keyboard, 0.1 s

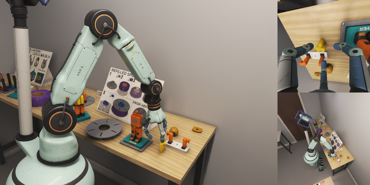R 103 616 922, 17 98 -4, -32 9 94, 63, tips 0 -40 147, 34 19 147, -34 20 147. Base. Camera 1550, 0 39 92, 100 -1 0

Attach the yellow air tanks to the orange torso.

> f8 x5 thumb 0 4 -1 index -5 -3 -1 middle 4 -3 -1
